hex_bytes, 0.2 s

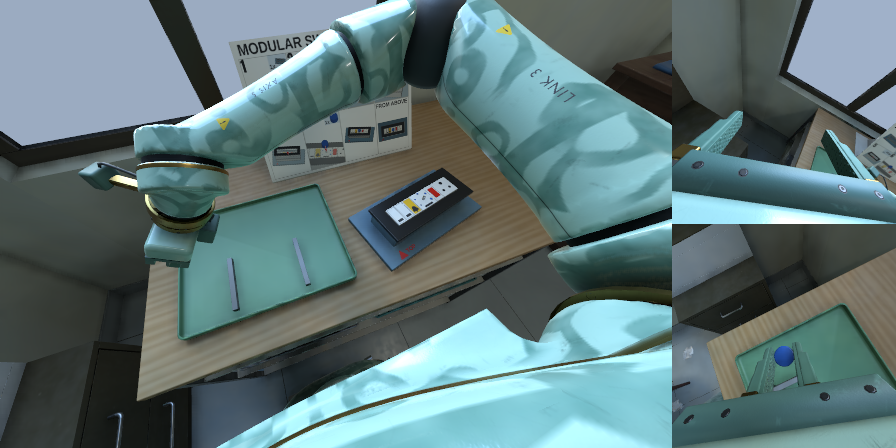R -263 339 162, -53 85 -6, -10 1 100, 25. L -488 40 -13, -47 56 68, 78 -9 62, 110. Base. Head -23 57. Camera 1189, 0 84 54, 100 0 0

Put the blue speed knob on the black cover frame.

63D87F6957CA81185EFFF800800800800800800000800800800800800
